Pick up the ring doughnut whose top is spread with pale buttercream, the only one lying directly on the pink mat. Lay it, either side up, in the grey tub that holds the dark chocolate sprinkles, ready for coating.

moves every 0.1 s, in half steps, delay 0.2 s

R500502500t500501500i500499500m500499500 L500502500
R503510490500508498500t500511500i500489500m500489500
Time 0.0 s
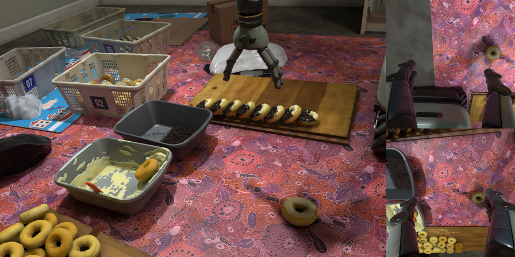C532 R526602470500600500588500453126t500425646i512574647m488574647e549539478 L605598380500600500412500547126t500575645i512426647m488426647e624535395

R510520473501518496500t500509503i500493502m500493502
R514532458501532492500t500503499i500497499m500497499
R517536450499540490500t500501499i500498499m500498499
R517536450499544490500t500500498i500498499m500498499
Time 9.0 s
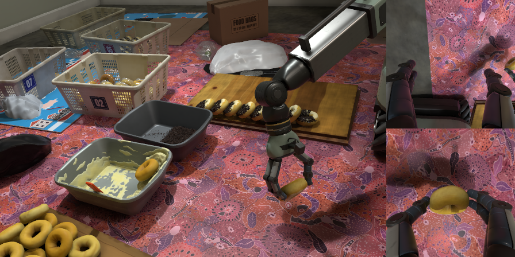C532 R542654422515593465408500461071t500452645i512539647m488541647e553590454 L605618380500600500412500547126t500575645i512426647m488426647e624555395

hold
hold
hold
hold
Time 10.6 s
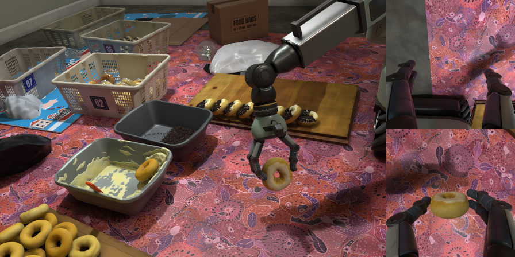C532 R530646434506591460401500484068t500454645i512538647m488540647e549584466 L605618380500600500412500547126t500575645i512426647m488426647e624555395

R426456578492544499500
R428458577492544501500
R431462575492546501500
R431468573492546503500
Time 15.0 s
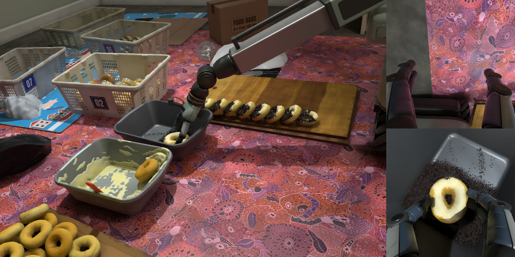C532 R465668511450587499497499600067t500454645i512538647m488539647e518607511 L605618380500600500412500547126t500575645i512426647m488426647e624555395

hold
hold
hold
hold
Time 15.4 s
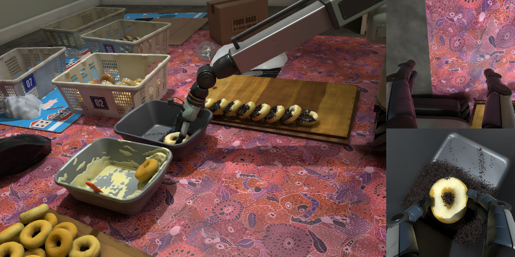C532 R465668511450587499497499600067t500454645i512538647m488539647e518607511 L605618380500600500412500547126t500575645i512426647m488426647e624555395

hold
hold
hold
hold
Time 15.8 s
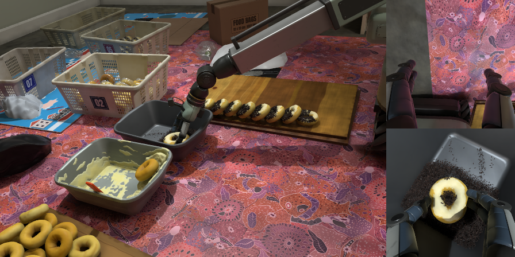C532 R465668511450587499497499600067t500454645i512538647m488539647e518607511 L605618380500600500412500547126t500575645i512426647m488426647e624555395

hold
hold
hold
hold
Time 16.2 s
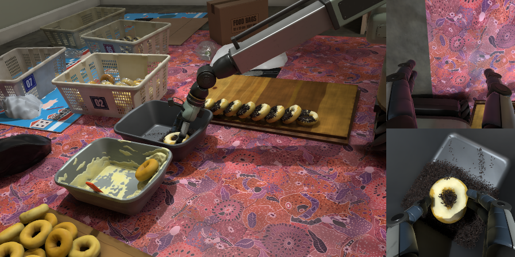C532 R465668511450587499497499600067t500454645i512538647m488539647e518607511 L605618380500600500412500547126t500575645i512426647m488426647e624555395

Rm500499500
Rt500497500i500505500m500504500
Rt500492500i500514500m500513500
Rt500489500i500518500m500517500
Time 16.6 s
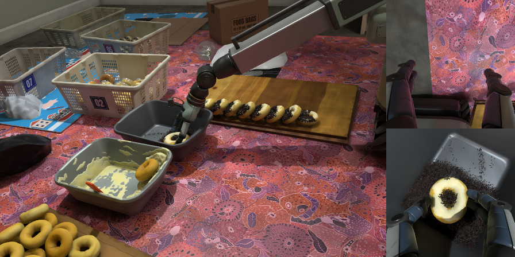C532 R465668511450587499497499600068t500454645i512538647m488539647e518607511 L605618380500600500412500547126t500575645i512426647m488426647e624555395

Rt500491500m500514499
Ri500508499m500508499
hold
hold
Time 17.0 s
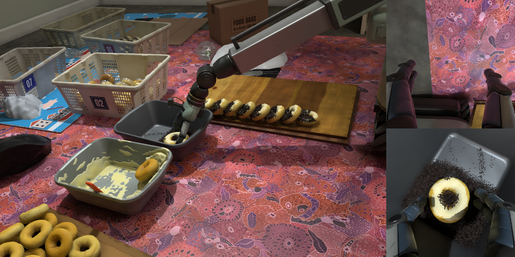C532 R465668511450587499497499600096t500443646i512556647m488556647e518607511 L605618380500600500412500547126t500575645i512426647m488426647e624555395

Ri500501500
hold
R500500500t500497500i500503500m500503500
R500484500
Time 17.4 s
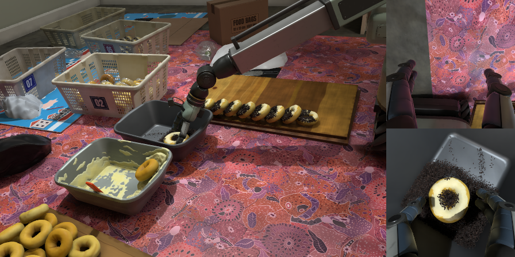C532 R465668511450587499497499600098t500442646i512557646m488557647e518607511 L605618380500600500412500547126t500575645i512426647m488426647e624555395

R500464500t500497500m500503500
R500440500
R500422500t500494500i500506500m500506500
R502400500t500494500m500506500
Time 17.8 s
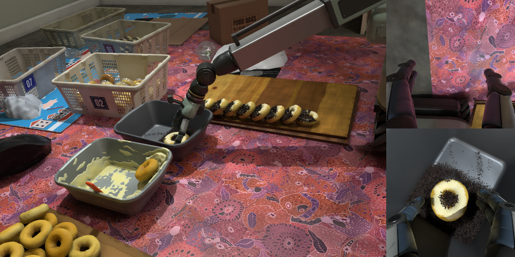C532 R465663511450587499497499600103t500439646i512559646m488560647e518602511 L605618380500600500412500547126t500575645i512426647m488426647e624555395

R510390501i500505500
R522392501
R534402501
R544420500
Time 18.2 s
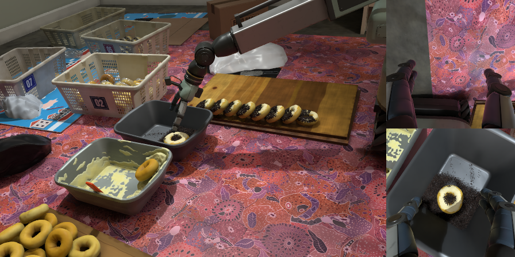C532 R467644511450587499497499600115t500433646i512565647m488565647e521586511 L605618380500600500412500547126t500575645i512426647m488426647e624555395

R548434501
R544450500
R536460501
R522476499
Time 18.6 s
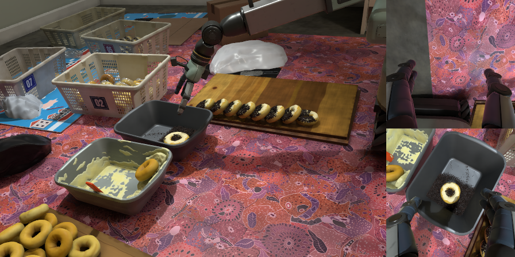C532 R475631511450586499497499600115t500433646i512565646m488565647e529574511 L605618380500600500412500547126t500575645i512426647m488426647e624555395

hold
R502500500
hold
hold
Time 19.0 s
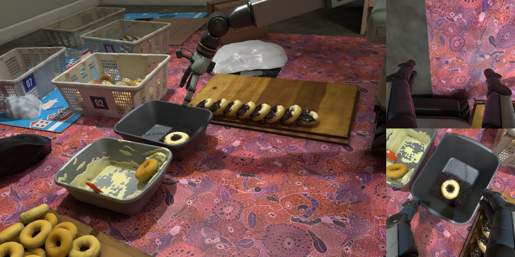C532 R478628511450587499497499600115t500433646i512565646m488565647e532571511 L605618380500600500412500547126t500575645i512426647m488426647e624555395

R500504500
hold
hold
R500504500
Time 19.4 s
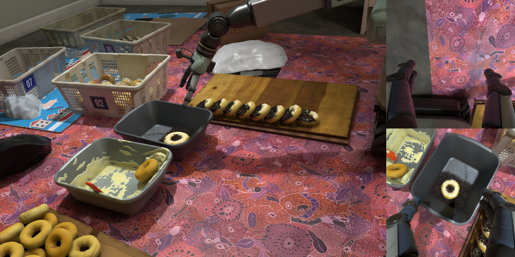C532 R478628511450587499497499600115t500433646i512565646m488565647e532571511 L605618380500600500412500547126t500575645i512426647m488426647e624555395

hold
hold
hold
hold
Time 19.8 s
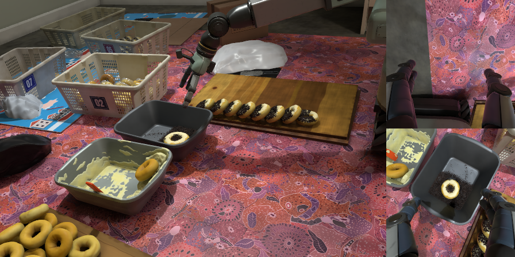C532 R478628511450587499497499600115t500433646i512565646m488565647e532571511 L605618380500600500412500547126t500575645i512426647m488426647e624555395

hold
hold
hold
hold
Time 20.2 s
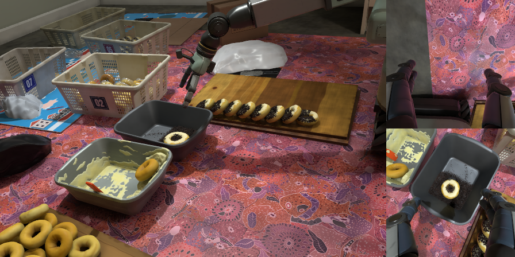C532 R478628511450587499497499600115t500433646i512565646m488565647e532571511 L605618380500600500412500547126t500575645i512426647m488426647e624555395

hold
hold
hold
hold
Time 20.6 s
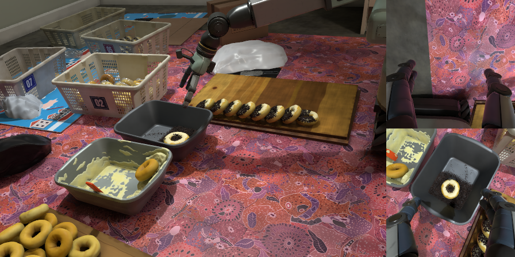C532 R478628511450587499497499600115t500433646i512565646m488565647e532571511 L605618380500600500412500547126t500575645i512426647m488426647e624555395

hold
R500504500
hold
hold
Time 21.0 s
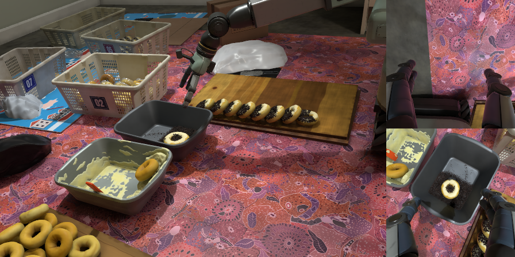C532 R478628511450587499497499600115t500433646i512565646m488565647e532571511 L605618380500600500412500547126t500575645i512426647m488426647e624555395

hold
hold
hold
hold
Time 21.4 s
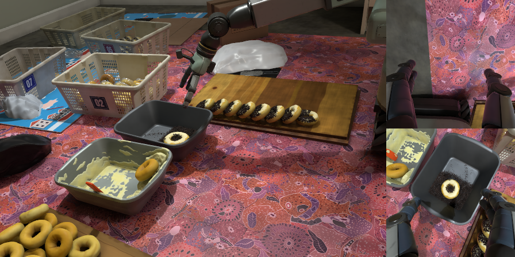C532 R478628511450587499497499600115t500433646i512565646m488565647e532571511 L605618380500600500412500547126t500575645i512426647m488426647e624555395

hold
hold
hold
hold
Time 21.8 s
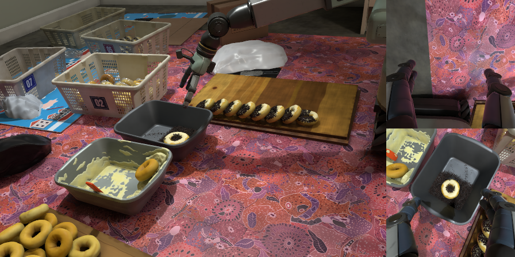C532 R478628511450587499497499600115t500433646i512565646m488565647e532571511 L605618380500600500412500547126t500575645i512426647m488426647e624555395

hold
hold
hold
hold
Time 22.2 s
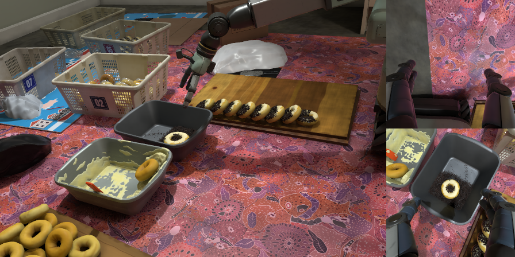C532 R478628511450587499497499600115t500433646i512565646m488565647e532571511 L605618380500600500412500547126t500575645i512426647m488426647e624555395

done
